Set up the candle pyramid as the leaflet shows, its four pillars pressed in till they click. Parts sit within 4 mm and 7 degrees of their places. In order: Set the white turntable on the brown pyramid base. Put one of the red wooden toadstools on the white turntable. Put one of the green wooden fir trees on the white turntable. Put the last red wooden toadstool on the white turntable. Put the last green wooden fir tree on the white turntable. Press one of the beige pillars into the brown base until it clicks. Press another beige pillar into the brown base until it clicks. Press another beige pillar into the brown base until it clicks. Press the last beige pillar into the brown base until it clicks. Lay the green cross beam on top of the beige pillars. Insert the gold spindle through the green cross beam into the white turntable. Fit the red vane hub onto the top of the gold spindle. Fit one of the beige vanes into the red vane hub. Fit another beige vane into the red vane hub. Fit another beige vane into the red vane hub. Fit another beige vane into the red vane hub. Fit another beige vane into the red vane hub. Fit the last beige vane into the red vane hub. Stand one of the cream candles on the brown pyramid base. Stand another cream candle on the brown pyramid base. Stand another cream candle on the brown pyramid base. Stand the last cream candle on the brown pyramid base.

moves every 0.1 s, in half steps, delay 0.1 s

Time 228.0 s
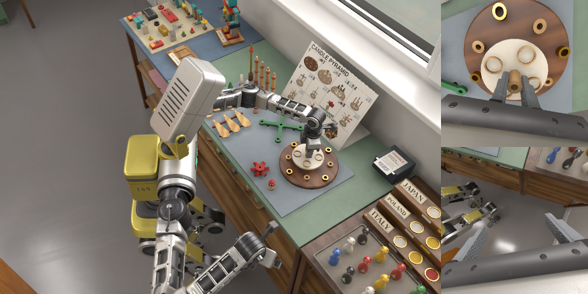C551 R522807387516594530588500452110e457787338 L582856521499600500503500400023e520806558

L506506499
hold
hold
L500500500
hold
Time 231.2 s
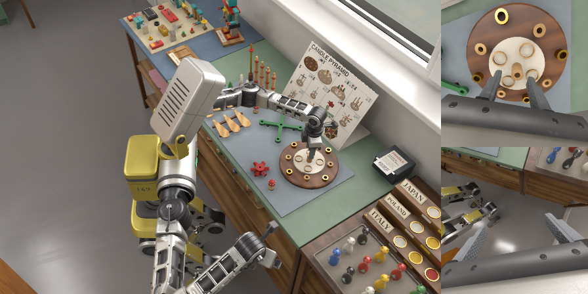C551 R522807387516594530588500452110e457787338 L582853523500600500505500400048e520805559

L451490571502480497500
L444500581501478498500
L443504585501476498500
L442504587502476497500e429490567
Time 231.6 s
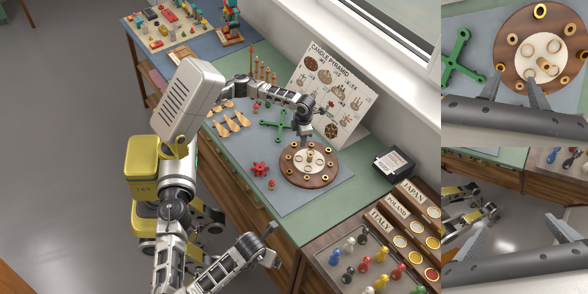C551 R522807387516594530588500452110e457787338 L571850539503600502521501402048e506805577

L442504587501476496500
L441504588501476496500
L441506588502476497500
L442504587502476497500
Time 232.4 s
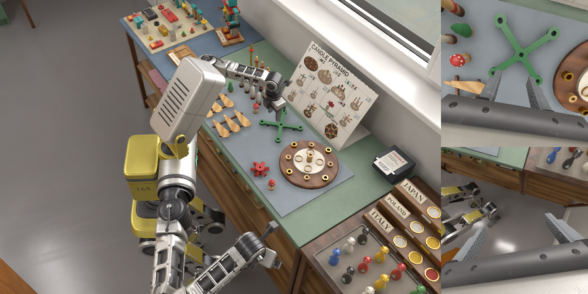C551 R522807387516594530588500452110e457787338 L548852575508600506552501415048e476797595

L443506585502476497500
L447510580502478497500
L456514567502482497500
L466518549501486498500
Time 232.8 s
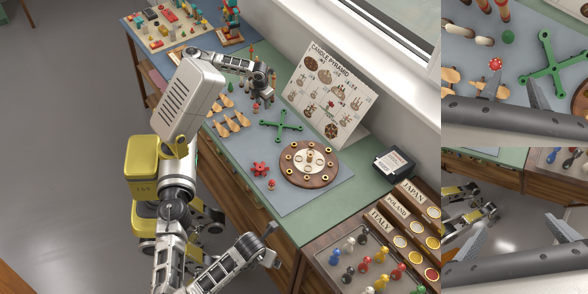C551 R522807387516594530588500452110e457787338 L536853593509599509566501425048e460789599

L478520531501492498500
L490520515
L497514505
hold
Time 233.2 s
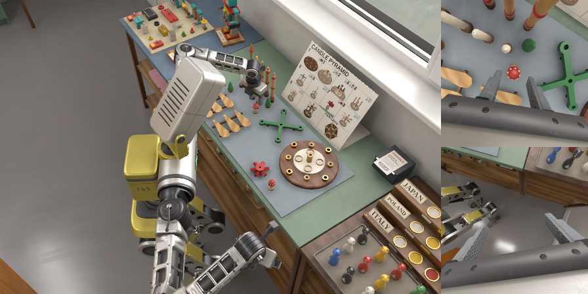C551 R522807387516594530588500452110e457787338 L531857600510599510571500430048e455786599

hold
hold
L501512498500500500506
L501526498
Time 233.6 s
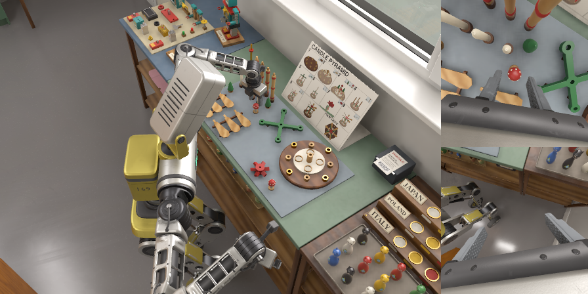C551 R522807387516594530588500452110e457787338 L531858600510599510571500430050e455786599

L501540498
L501544498
L498534499
L500520500
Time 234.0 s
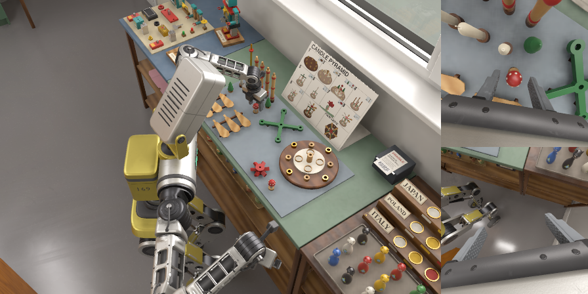C551 R522807387516594530588500452110e457787338 L531866600510599510571500430054e457788599

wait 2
L500500500
hold
L500500500500500500470
hold
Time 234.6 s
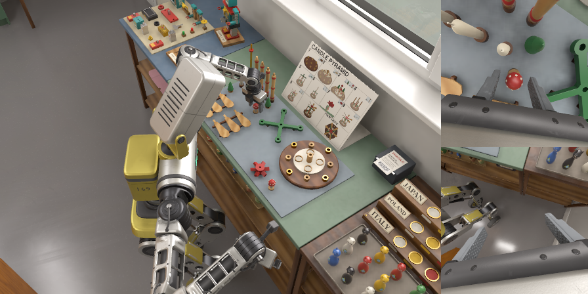C551 R522807387516594530588500452110e457787338 L531868600510599510571500430054e458789599

hold
hold
hold
L500494500500500500493
L500488500500500500504
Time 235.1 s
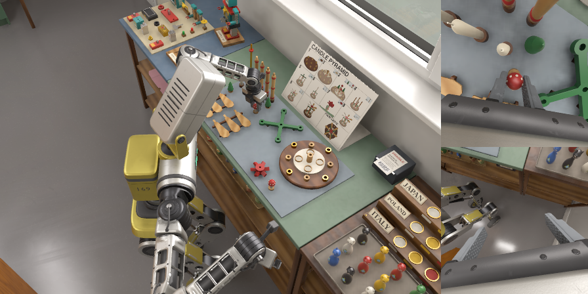C551 R522807387516594530588500452110e457787338 L531868600510599510571500430029e458789599

L502478497
L506470492
L518466478500502500500
L531466463500504500500
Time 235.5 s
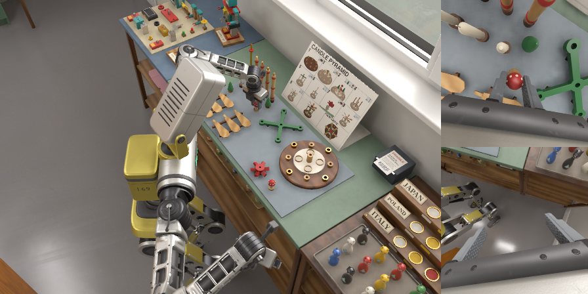C551 R522807387516594530588500452110e457787338 L532863599510599510571500430029e457788599

L547472443500506500500
L558476431500506500500
L566480422500508500500
L570480417500508500500e577532483
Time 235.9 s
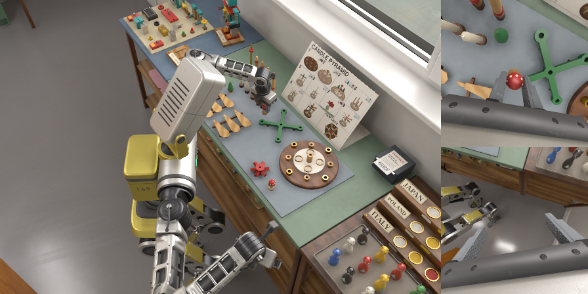C551 R522807387516594530588500452110e457787338 L542857586510599510568500427029e465793598

L568482416500508500500
L568480416500508500500
L568482416500510500500
L570482417500510500500
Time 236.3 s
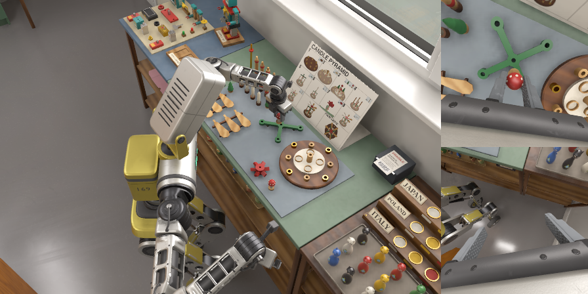C551 R522807387516594530588500452110e457787338 L557853568511599509563500422029e483800593

L570482417500508500500
L568482416498508499500
L568482416499508497500
L567484417501508498500
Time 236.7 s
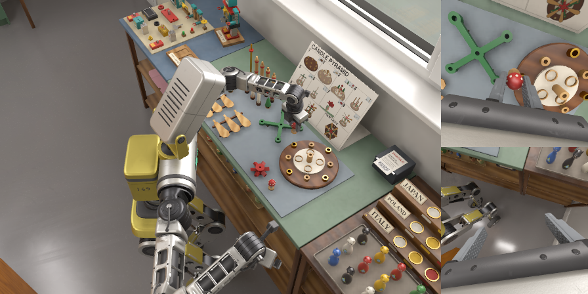C551 R522807387516594530588500452110e457787338 L571849550511599508558500419029e501804582

L562488424500508500500e566492434
L553496434500508500500e554488440
L539512454
L526526469
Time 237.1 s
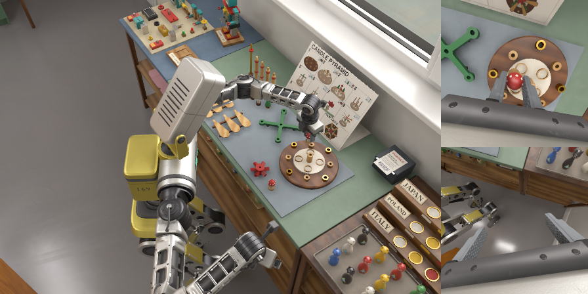C551 R522807387516594530588500452110e457787338 L584847534511599508553501415029e515802567

L513536485498502499500
L503536495
L500530500
L499520502
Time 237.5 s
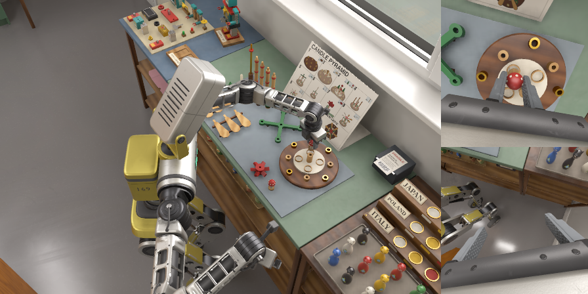C551 R522807387516594530588500452110e457787338 L586854531512599507553500415029e517805563

hold
hold
L500500500
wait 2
L500504500
L498510499
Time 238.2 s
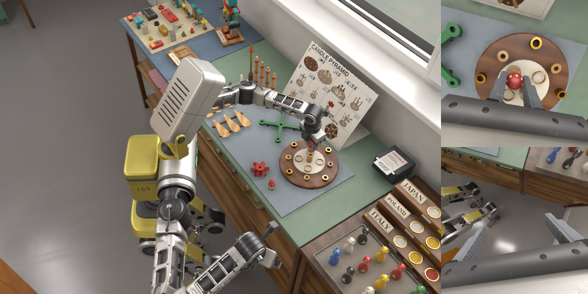C551 R522807387516594530588500452110e457787338 L586856532512599507553500415029e517806563

L498512499
L498512499
L500512500
L500512500
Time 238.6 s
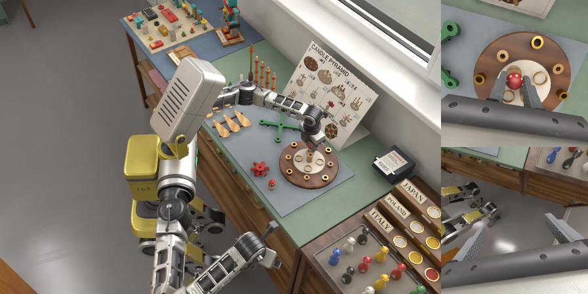C551 R522807387516594530588500452110e457787338 L586858531512599507553500415029e517807563

L500508500
hold
hold
L500500500502500501513
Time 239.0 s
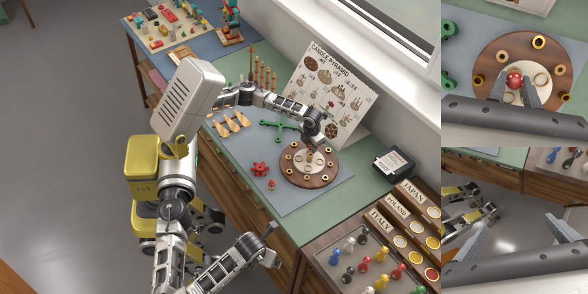C551 R522807387516594530588500452110e457787338 L586860531512599507553500415029e517808563

hold
L500500500500500500500
hold
hold
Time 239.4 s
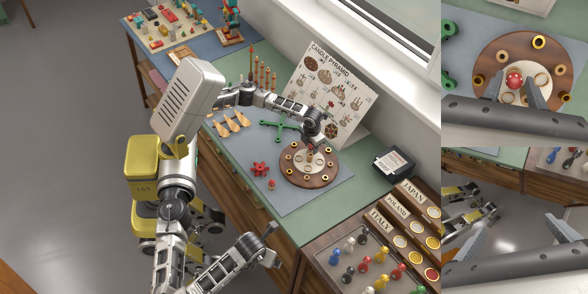C551 R522807387516594530588500452110e457787338 L586860531512599508553500415042e517808563

L500494500
L500486500
L500472500
L499458502
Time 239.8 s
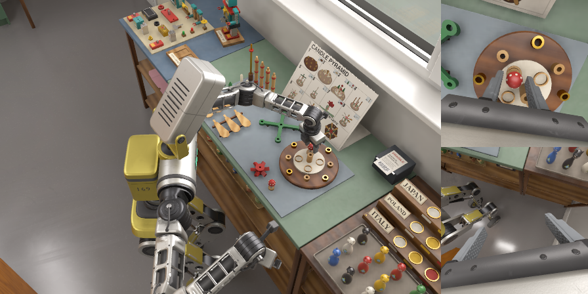C551 R522807387516594530588500452110e457787338 L586858531512599508553500415042e517807563

L491452513500498500500
L479456527500496500500
L464468545500494500500
L451482561500492500500
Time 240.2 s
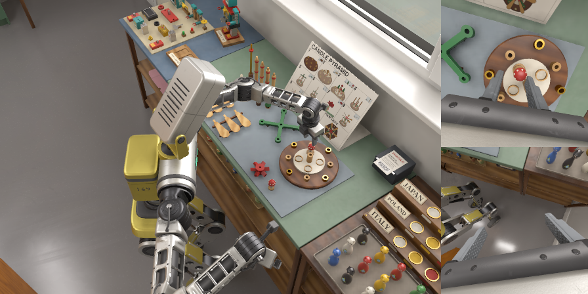C551 R522807387516594530588500452110e457787338 L583849535512599508554500416042e515804566

L440494573500490500500
L434500581499488502500e430490569
L432502584499488502500
L432504584500488500500
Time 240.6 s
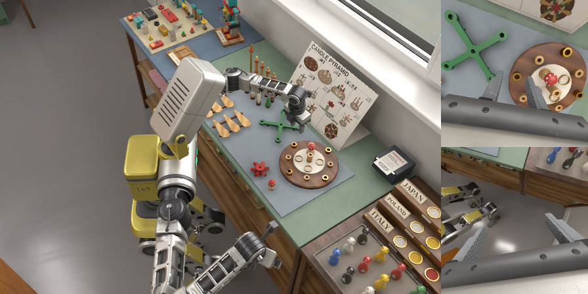C551 R522807387516594530588500452110e457787338 L568847554511599509562500421042e499802583

L433504583500488500500
L432504584499488502500
L432502584499488502500
L432502584502488501500
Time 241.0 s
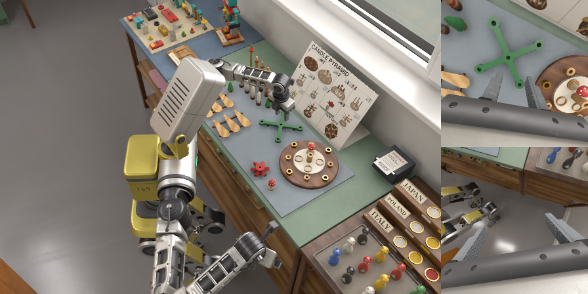C551 R522807387516594530588500452110e457787338 L555848570510599509568500426042e486800591

L433502583502488501500
L433504583500488500500
L432504584500488500500
L432502584500488500500
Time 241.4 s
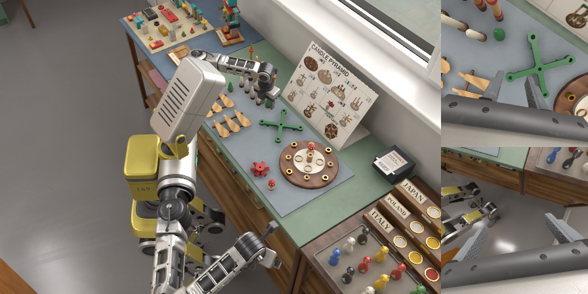C551 R522807387516594530588500452110e457787338 L541849588510599510574500433042e468793598

L432502584500488500500
L430502583500488500500
L430502583500488500500
L432504584499488502500e447474492
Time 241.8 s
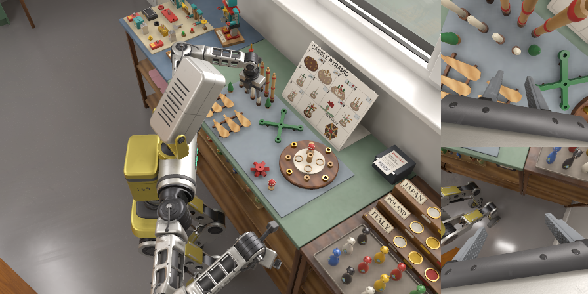C551 R522807387516594530588500452110e457787338 L526849606509599511580500439042e452784598

L432504584499488502500
L433502583500488500500
L434504581502488501500
L438508576502488501500
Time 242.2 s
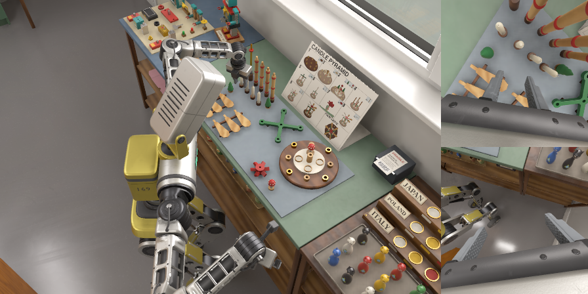C551 R522807387516594530588500452110e457787338 L512850624508599511585500447042e442778597

L449514562502490501500
L463520547500494500500
L478520528500496500500
L488518514
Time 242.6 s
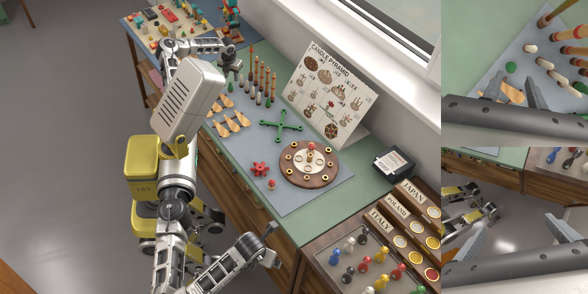C551 R522807387516594530588500452110e457787338 L502853636507599512588500452042e439777596

L496512502
hold
hold
L500502500500500500507
L500516500
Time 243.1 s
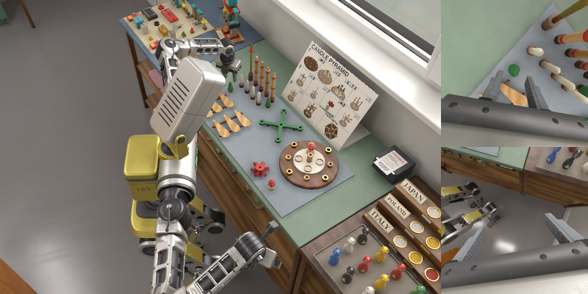C551 R522807387516594530588500452110e457787338 L501855637506599512588500453042e439777596

L501532498
L501550498
L503558499
L501546498
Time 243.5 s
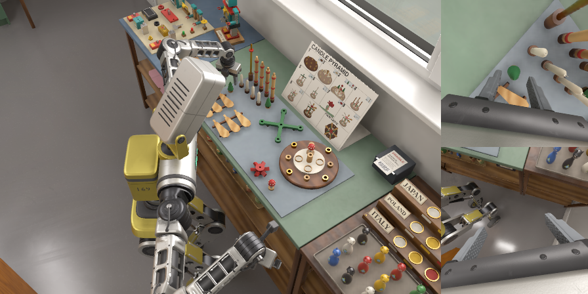C551 R522807387516594530588500452110e457787338 L501861637506599512588500453049e441778596

L501528498
L500512500
L500504500
hold
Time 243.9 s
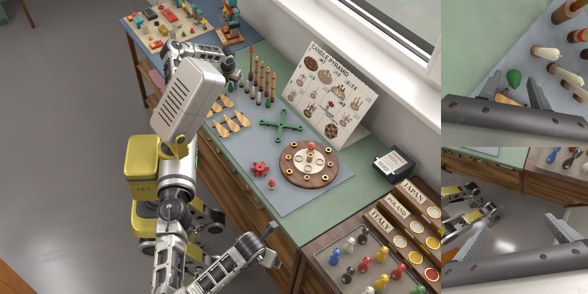C551 R522807387516594530588500452110e457787338 L502869636506599512588500453049e443780597

hold
L500500500500500500470
hold
hold
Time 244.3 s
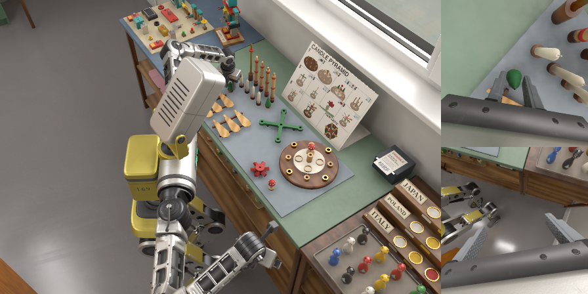C551 R522807387516594530588500452110e457787338 L501869636506599512588500453024e443780597

hold
L500498500
L500494500500500500493
L500486500500500500504
L504478498
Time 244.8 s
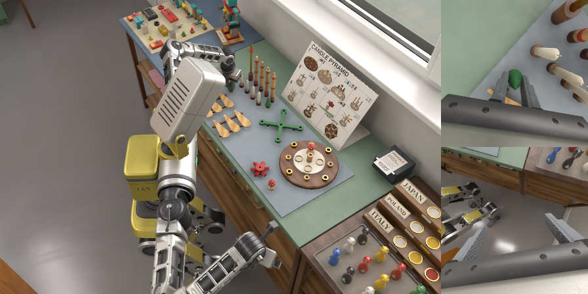C551 R522807387516594530588500452110e457787338 L501868636506599512588500453023e443780597

L508470491500502500500
L519466476500506500500
L530464460500510500500
L547470440500516500500
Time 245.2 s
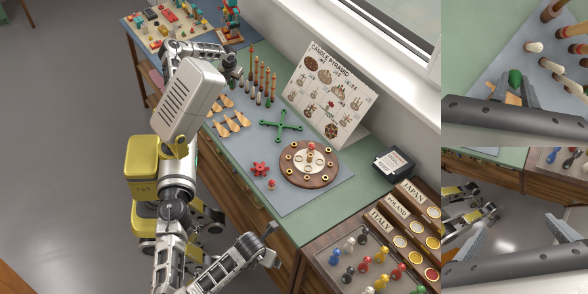C551 R522807387516594530588500452110e457787338 L504861633507599512587500450023e442778597

L559476426500520500500
L567480417500522500500
L569480414500522500500
L569478414500522500500
